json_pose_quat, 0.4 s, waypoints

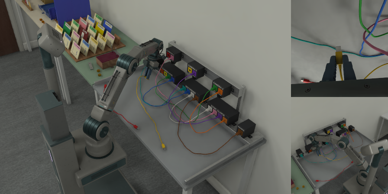R 554 263 96, -35 -2 -94, 1 -100 2, 13. Base. Camera -367 -1210 1279, 41 67 -62, 84 -54 -2
{"arm": {"position": [0.554, 0.263, 0.096], "rotation": [0.009, 0.984, 0.005, -0.179], "gripper": 0.013}, "base": [0.000, 0.000, 0.000]}

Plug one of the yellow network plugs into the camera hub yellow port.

{"arm": {"position": [0.567, 0.261, 0.106], "rotation": [0.007, 0.999, 0.009, -0.031], "gripper": 0.000}}
